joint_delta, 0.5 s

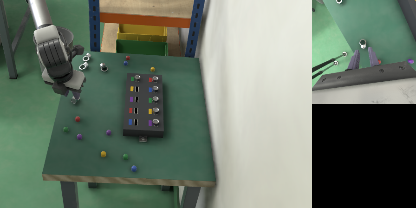R joints -58 109 92 139 92 91 38, 587 3 855, 18 32 -93, 87 -49 0, 26. Torso joints 558. Camera 577 -927 1701, 21 69 -69, 97 -22 8

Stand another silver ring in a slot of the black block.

R510476519510535514489500
